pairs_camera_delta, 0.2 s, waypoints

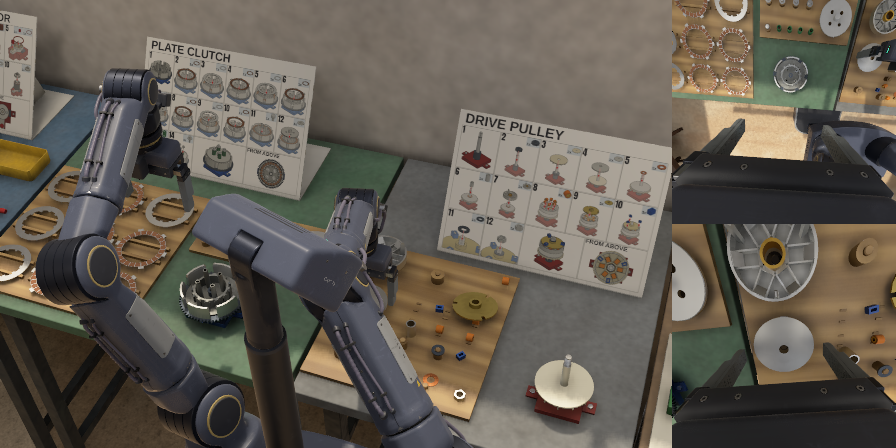R 52 130 1833, 6 72 70, 92 22 -31, 110. L -308 -48 1624, 6 72 69, 93 22 -30, 110. Base. Camera 1432, -6 -72 -70

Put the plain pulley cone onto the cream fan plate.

R: position x=+1 y=+11 z=+11 | L: position x=+0 y=+0 z=+0 rotation rx=+0.1 ry=+0.0 rz=+0.0 | base forward=+0 left=+0 turn_left=+0.0
